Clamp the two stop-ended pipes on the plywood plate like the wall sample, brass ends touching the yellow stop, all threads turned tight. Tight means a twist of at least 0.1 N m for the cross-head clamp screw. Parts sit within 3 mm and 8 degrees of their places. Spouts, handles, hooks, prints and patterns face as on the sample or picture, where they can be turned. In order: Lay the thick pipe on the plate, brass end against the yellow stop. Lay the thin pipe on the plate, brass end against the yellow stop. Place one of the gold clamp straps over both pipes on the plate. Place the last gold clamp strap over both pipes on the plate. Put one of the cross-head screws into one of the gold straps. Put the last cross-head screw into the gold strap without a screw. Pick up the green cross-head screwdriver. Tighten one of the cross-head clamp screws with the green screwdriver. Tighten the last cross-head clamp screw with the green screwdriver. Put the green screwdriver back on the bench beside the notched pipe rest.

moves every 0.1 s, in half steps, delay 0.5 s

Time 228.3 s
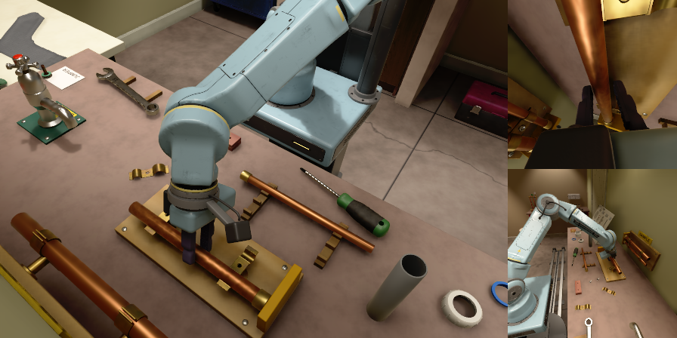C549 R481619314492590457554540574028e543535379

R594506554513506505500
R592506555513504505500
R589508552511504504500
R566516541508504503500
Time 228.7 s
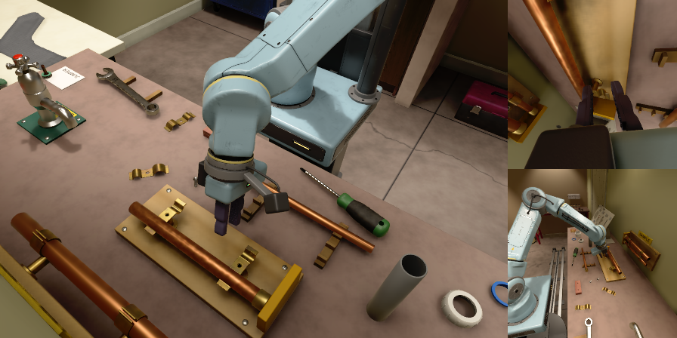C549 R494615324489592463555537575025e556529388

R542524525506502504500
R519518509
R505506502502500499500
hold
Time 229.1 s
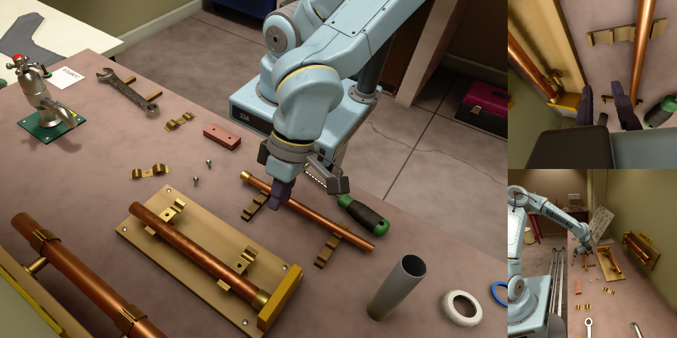C549 R515616336483594471556533576025e575529401

R500500500
R500504500500500500497
R496522495
R491538491500500500494e490512472
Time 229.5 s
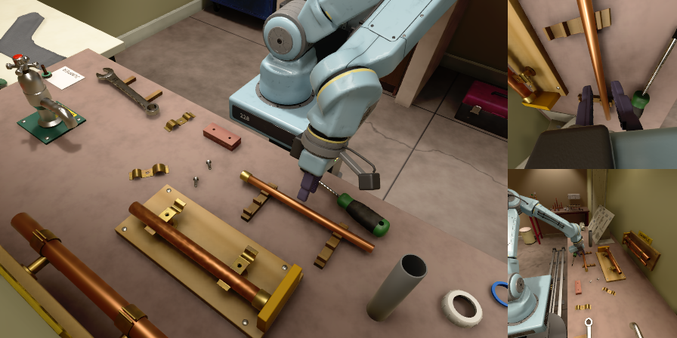C549 R526619342481595475556531576025e585532406

R494542492e490512472
R497536497
R499520498
R499506498
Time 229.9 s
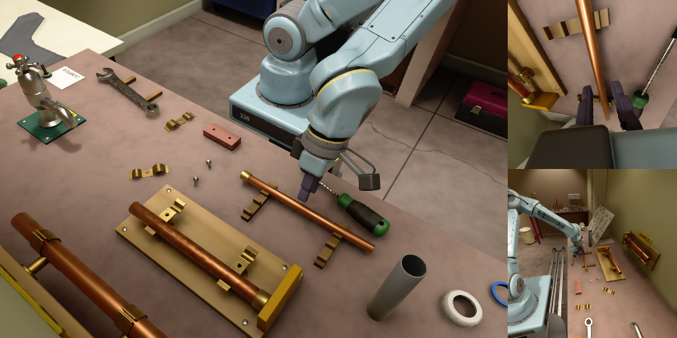C549 R525620342481595476557531577025e585532406

hold
R500500500500500500488
hold
hold
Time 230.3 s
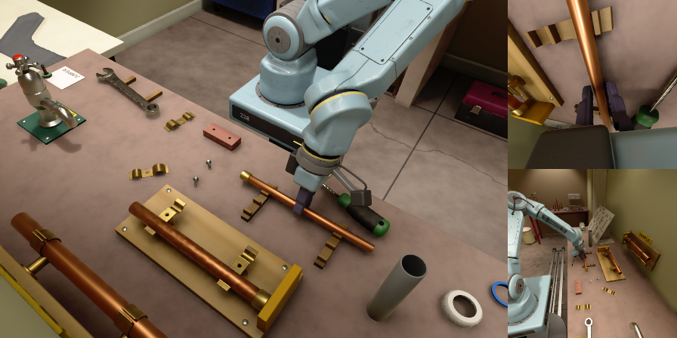C549 R524628341481595476557531577019e584535400

hold
hold
hold
hold
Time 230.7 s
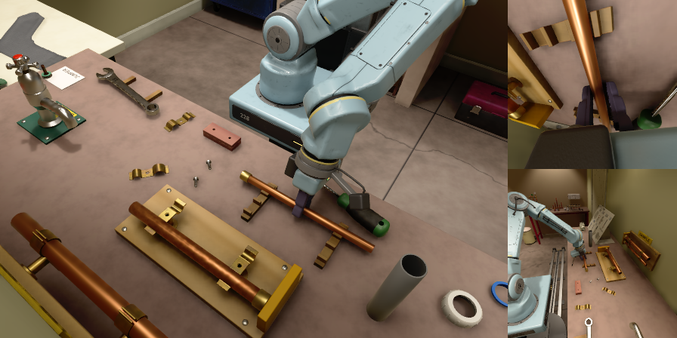C549 R524629340481595476557531577019e584536400

hold
R500474500500498500500
R500448500501496502500
R496430500502488504500
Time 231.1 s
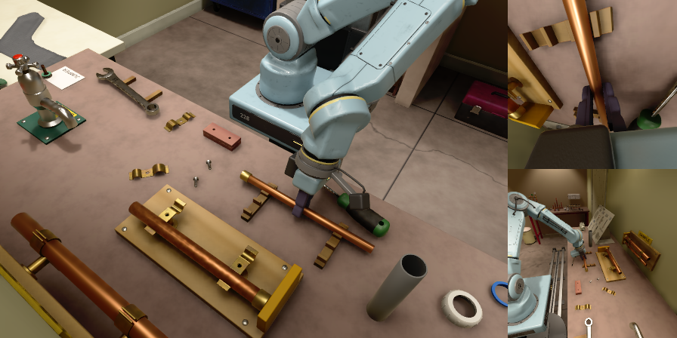C549 R524629341481595476557531577014e584536400

R489426496503480507500
R485448496506472508500
R487480495507466510500
R484496494507466510500
R484500494505466511500
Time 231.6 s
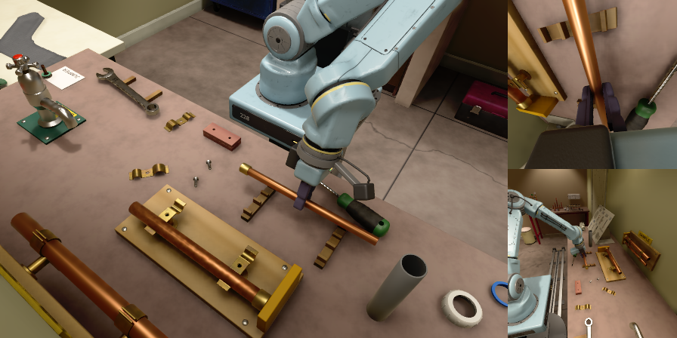C549 R524622341481595476554531578014e583533403

R484500494505464511500e464480498
R484500494507466510500
R484500494506466508500
R487502495507466510500
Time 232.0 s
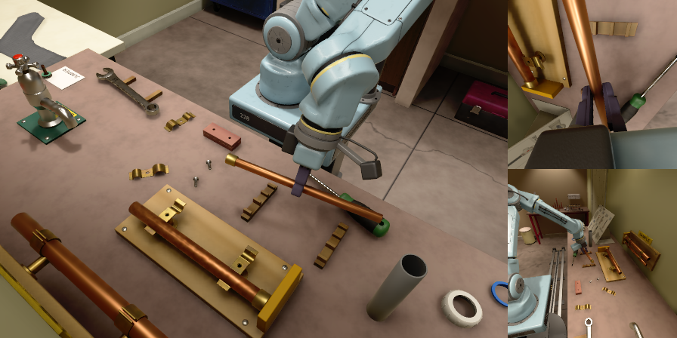C549 R521613339481595475533530590014e579527407

R483500497507466510500
R485498496507466510500
R484498494505466511500
R486500493505466511500
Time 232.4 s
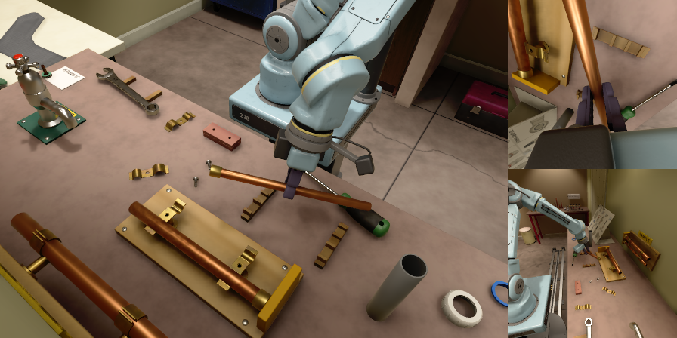C549 R518613338480595475506527596014e572523406

R484500494507466510500
R485500496507466510500
R485500496505466511500
R485500496505466511500
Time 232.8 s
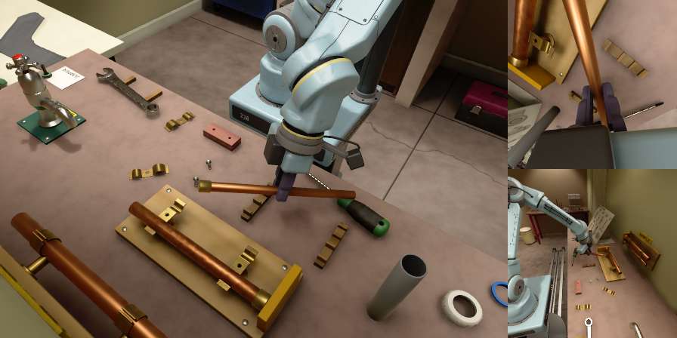C549 R514613337480595474478521595014e566521405

R484500494508466512500
R484500494508466512500
R485500496507466510500e469492499
R485498496507466510500
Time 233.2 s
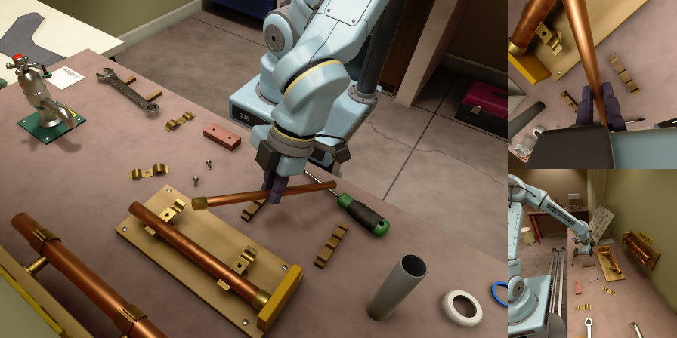C549 R511613336480594473452514586014e561519404

R484498494505466511500e485498496
R486500493505466511500e492502492
R485500496507468510500e496504491
R485500496508468512500e494504492
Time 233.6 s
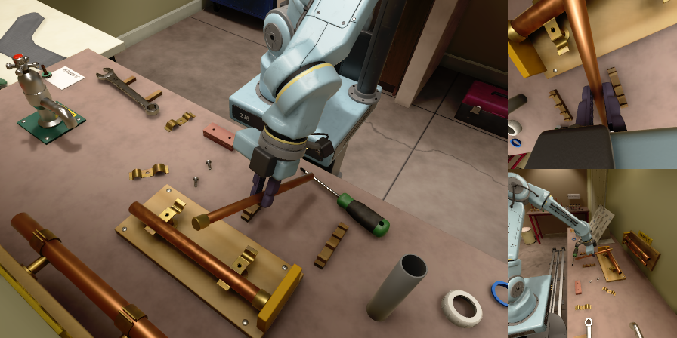C549 R507613334479594473430505571014e556518403

R484500494506466513500e495504494
R484500494505466511500e494504492
R485500496507466510500e494504492
R485500496508466512500e492504492
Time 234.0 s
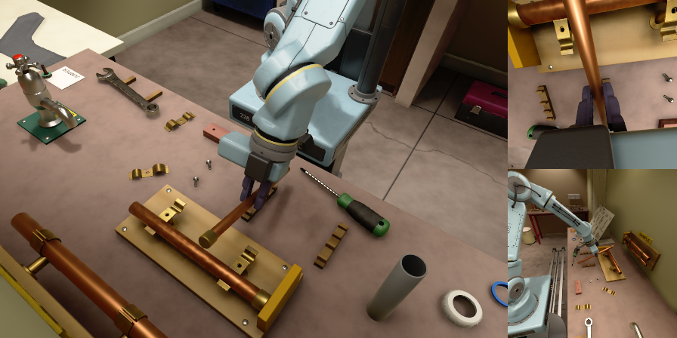C549 R504613333479594472414496550014e551517403

R484500494506466513500e495504494
R484498494506466513500e494504492
R484498494508466512500e494504492
R485500496507466510500e492504492
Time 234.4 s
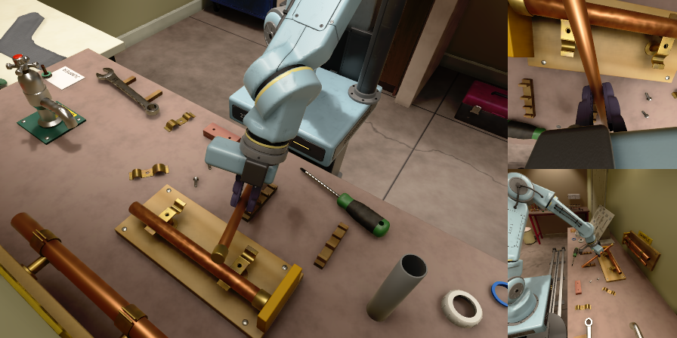C549 R501614332478593471404486526014e550518401

R485500496507466510500e494504492
R485500496506466513500e492504492
R484500494506468513500e494504492
R484500494508468512500e492504492
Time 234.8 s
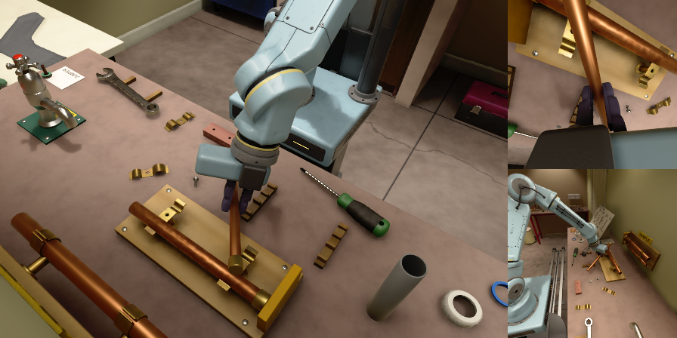C549 R497614331477593471403476499014e548518399

R484500494508466512500e494504492
R485498496508466512500e493504494
R485498496508466512500e495504494
R485500496507466510500e492504492
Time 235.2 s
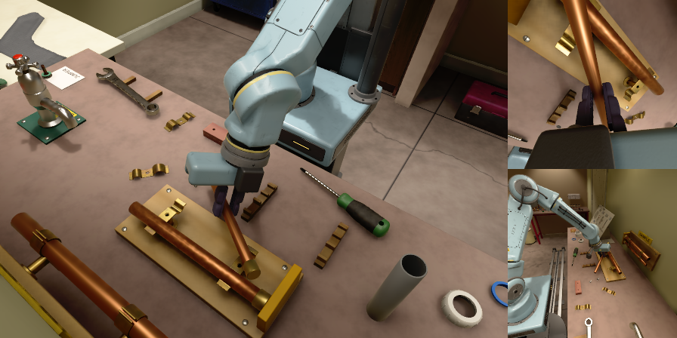C549 R494614330477593470409469472014e547519397

R486500493505466511500e494504492
R485502496506468513500e492504492
R489518496504478509500e493510485
R495532498502486505500e497516479
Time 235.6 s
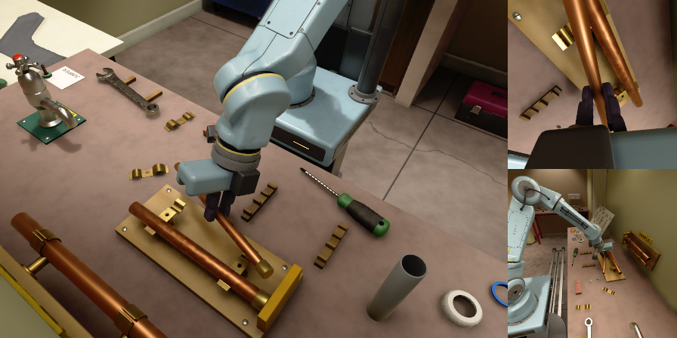C549 R490614328477592470423464448014e546520396

R497524499
hold
hold
hold
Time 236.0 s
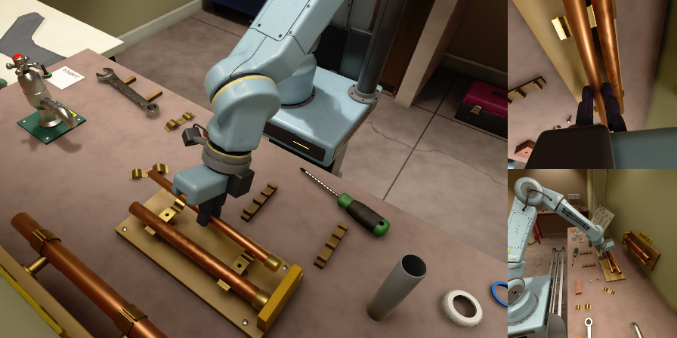C549 R487615327476592469442461429014e544521394

R505508498
R508516494502500499500e511514486
R510518493e517518484
R512512492e517514488
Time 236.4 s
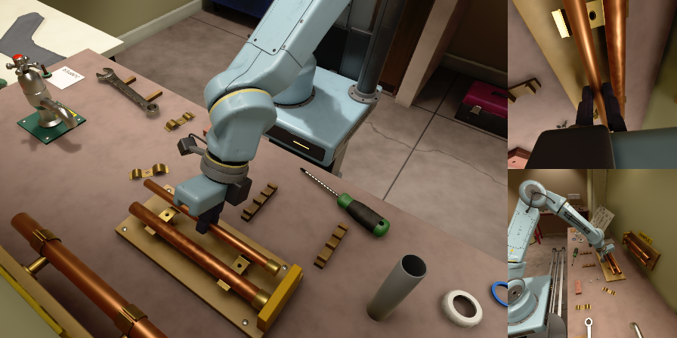C549 R486619327476592469445461426014e544523391

R512506492
R511502491500498500510
R509500496500498500507
R506502499
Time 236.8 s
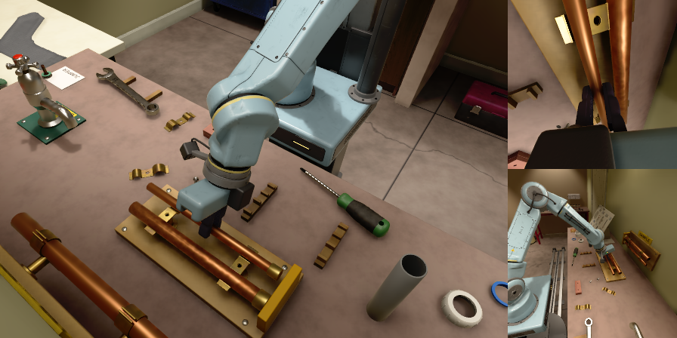C549 R488621326476592470445461426014e545525390

hold
R500500500
hold
hold
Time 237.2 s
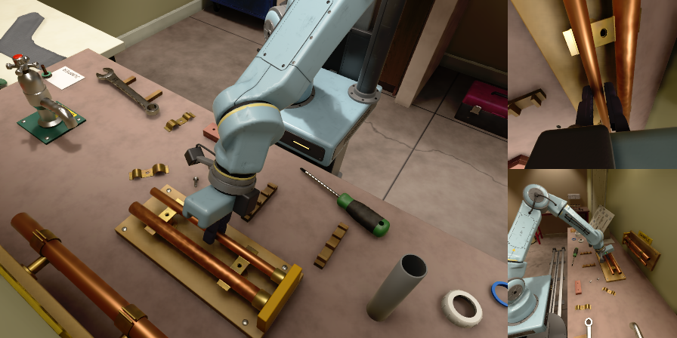C549 R490623325477592470446462425020e547527388

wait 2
R505480511500502500500
R506462524499508498500
R500468539499518492500
R488488551501528487500
R481500556500532485500
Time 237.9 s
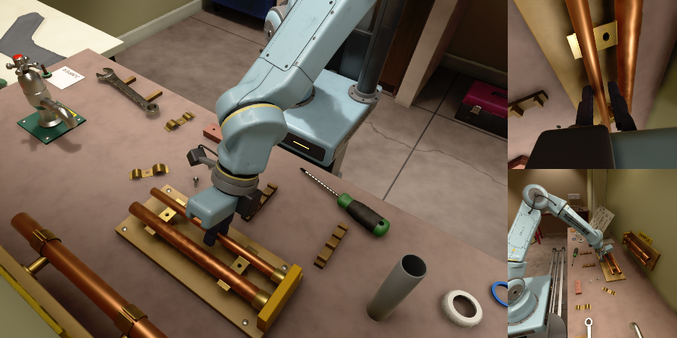C549 R490623325476592469446461425021e548527388

R483504556500532485503
R481506555500534485500
R481506555501534487500
R480506553501534487500
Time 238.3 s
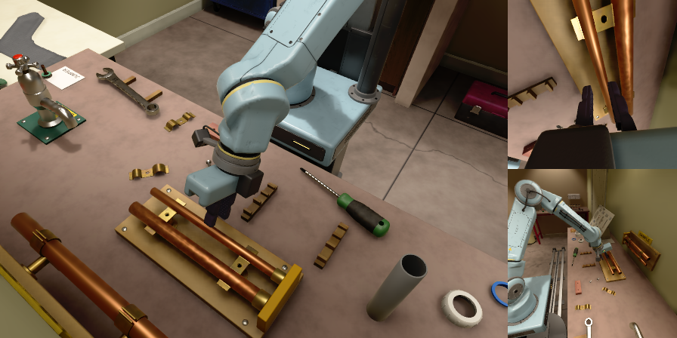C549 R490617331477593471437463432021e550523393

R482506552501534487500
R481504555501534488500
R483504556503532488500
R482504554503534488500
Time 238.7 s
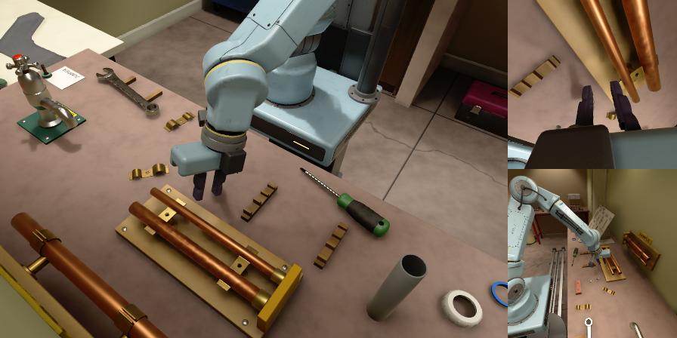C549 R486618344481595476418471450024e548520396

R481504555501536488503
R482506554502534490503
R481506555504534489500
R481506555504534489500
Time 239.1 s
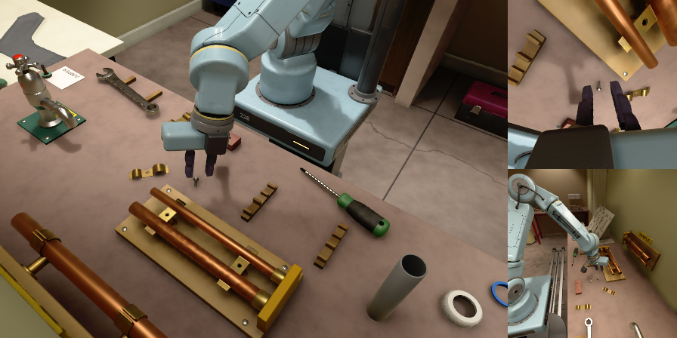C549 R482619356485597481406480474024e546519398

R481504555505534491500
R480504553505534491500
R481506555505536491500
R482504554505534491500
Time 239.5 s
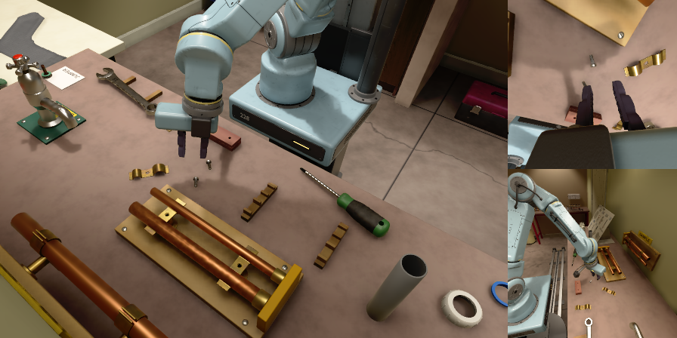C549 R479620368489598486401488499027e544518398

R482504554506534493500
R481506555506536493500
R481506555506536493503
R481504555506534495500
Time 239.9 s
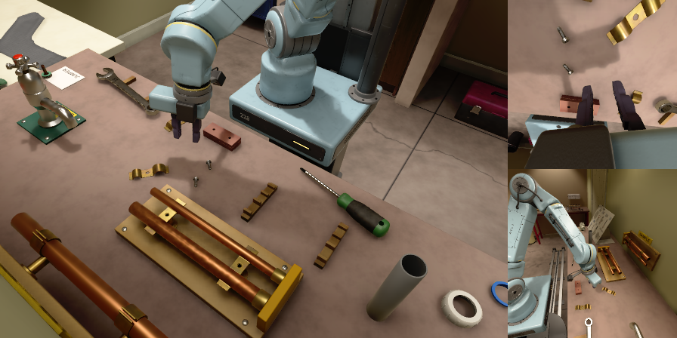C549 R474621380493599491404495526027e541519396

R483506551506534495500
R487514539505526496500
R492522526503516497500
R497516512
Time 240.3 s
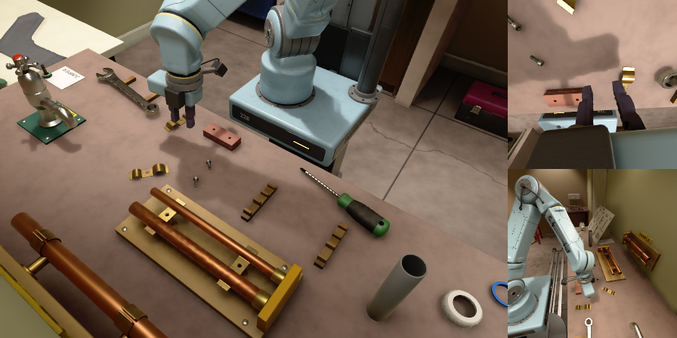C549 R470622392497600496414499551027e537520394

R499506503
hold
hold
hold
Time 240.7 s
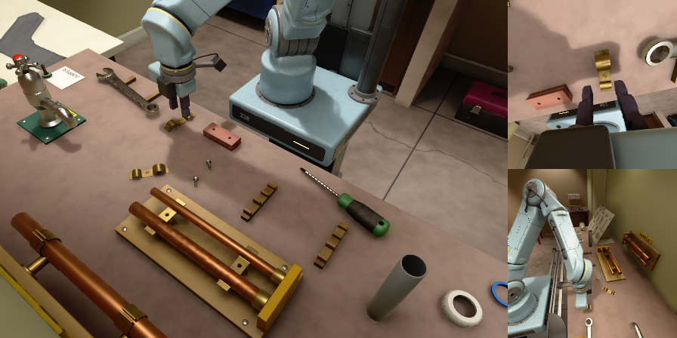C549 R467624402500600500427500569030e531523390

hold
R497514499500500500497
R497528499500500500493
R496528502
R495522504
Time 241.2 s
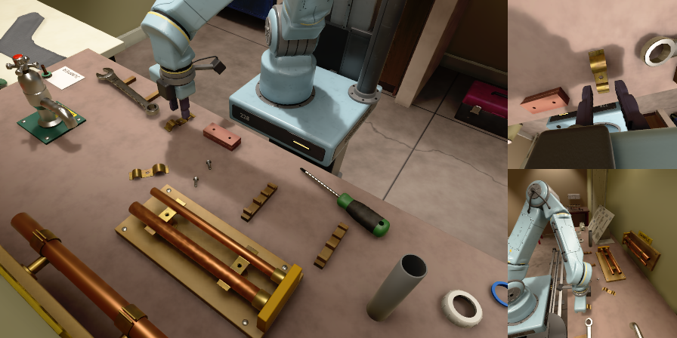C549 R467626403500600501428500570030e529524389

R497512503
hold
hold
R500500500500500500487
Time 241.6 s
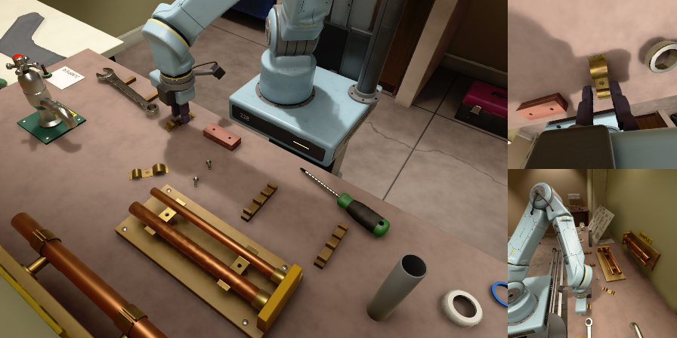C549 R467630403501600501428500570023e527525387

hold
hold
hold
hold
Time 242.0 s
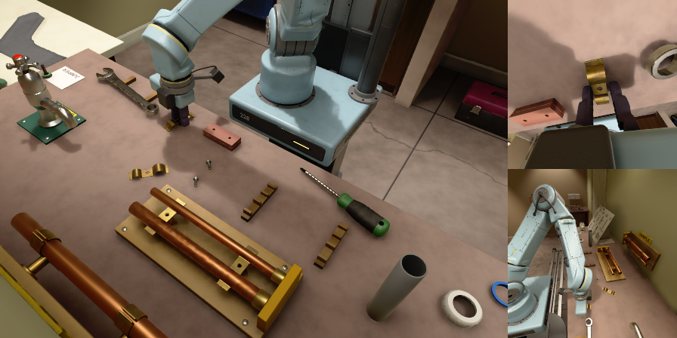C549 R466632403500600501428500570023e525527385

hold
R501476497
R504448489
R515436465500498500500
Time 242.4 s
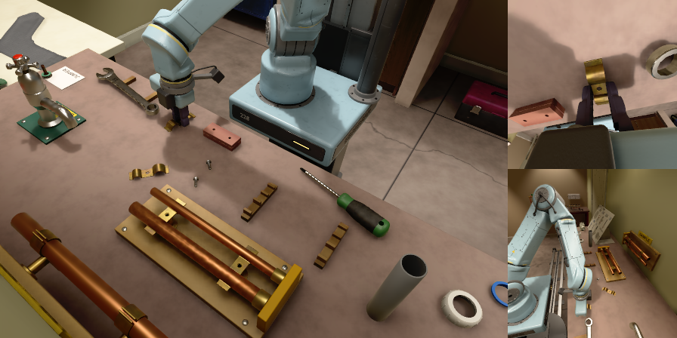C549 R466632403500600501428500570019e525527385

R524440437
R533458413500496500500
R537480400500496500500e563526483
R538494393500496500500
R539496395500496500500
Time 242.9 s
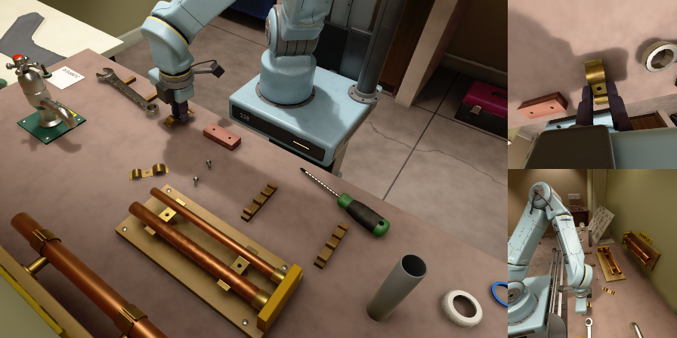C549 R466626402500600501428500570019e529524388

R540496397499496498500
R540496397499496498500
R540496397498494501500
R541496396498494501500
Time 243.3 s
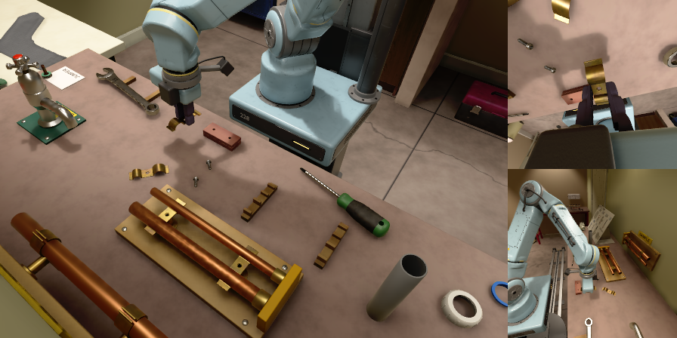C549 R473617385500600501427499568019e544525389

R541494394499496498500
R537494396499496498500
R538496398
R540496397498496501500
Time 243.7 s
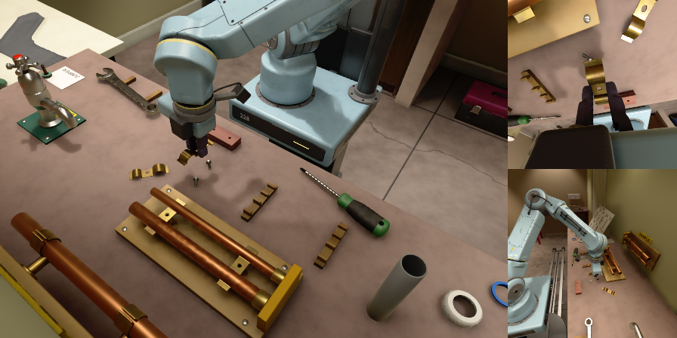C549 R481616362500600502425499566019e552532384

R539494395498494501500
R536496403
R527508427499498498500
R517518451499498498500
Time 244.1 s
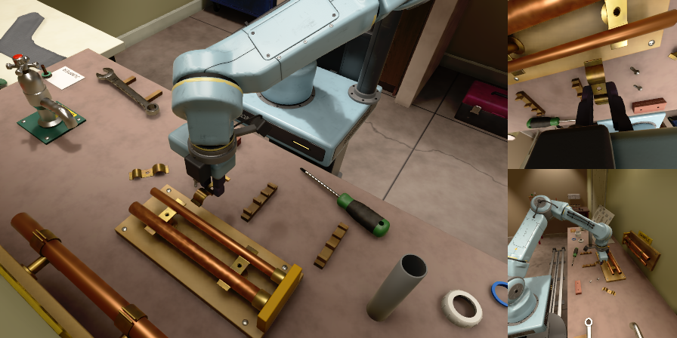C549 R490615339500600501422499563019e556540379

R505514476
hold
R499500503
hold
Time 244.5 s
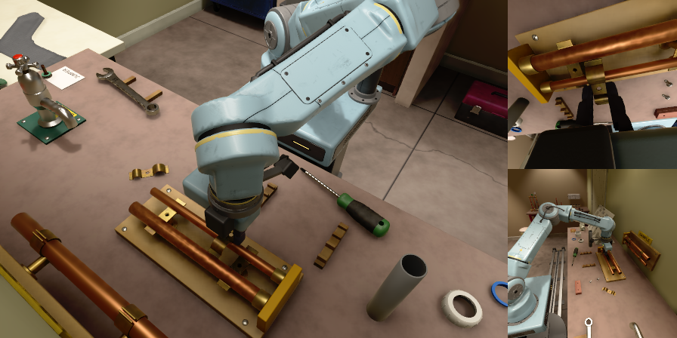C549 R498614316499600501420499561019e556549372

R500500500
R500506500
R500514500
R500516500
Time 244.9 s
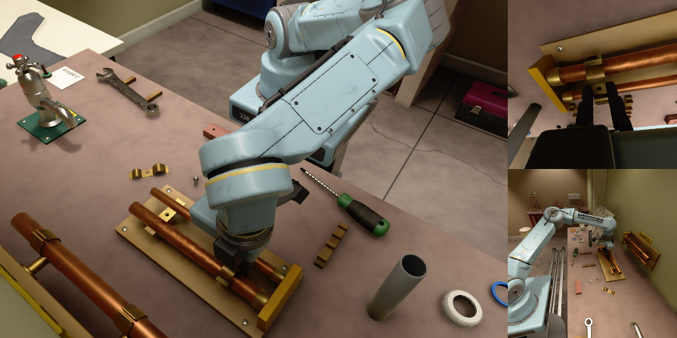C549 R500616309500600501420499560019e554553369

R500514500500498500510
R502508499500498500507
hold
R502500499
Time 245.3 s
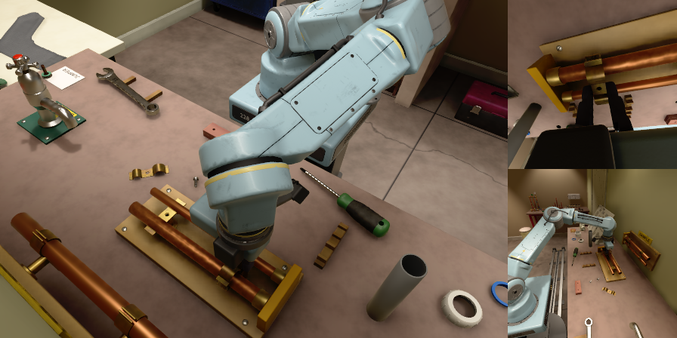C549 R500617309500600501420499560019e555553369

R502500499
hold
hold
hold
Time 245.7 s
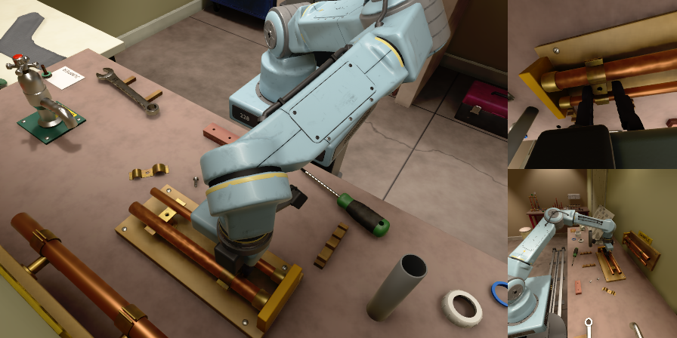C549 R500620309500600501419499559026e555555368

hold
R495478504500502500500
R487458515500506500500
R463466540500514500500
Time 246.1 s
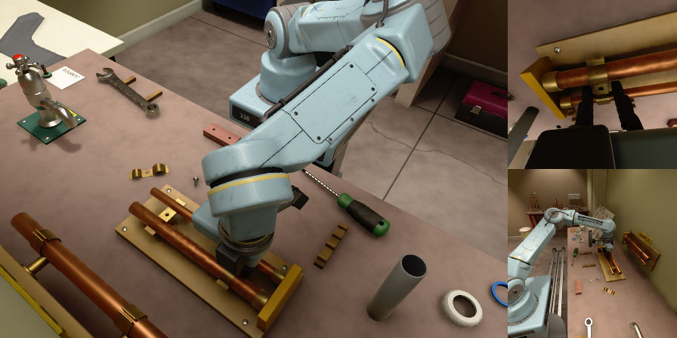C549 R501620309500600501419499559026e555555368

R441490564500524500500
R430502575500528500500
R429506577501528502503
R428508578500528500500
R428508578500528500500
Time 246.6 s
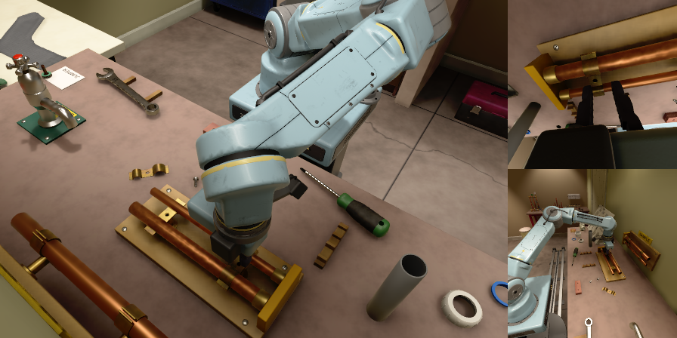C549 R499614312500600501421499562026e554552370

R429508577501528502500
R431508577502528499500
R428508578502528499500
R429508576500528500500
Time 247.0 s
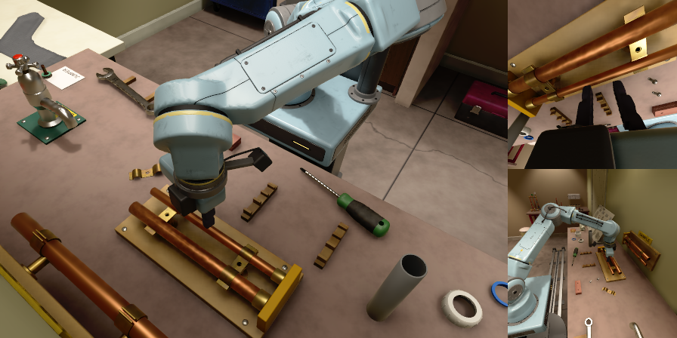C549 R484615328499600501436499577029e552548372

R433514571501526502500
R438524567501524502500
R459538545500516500500
R481544522500508500500
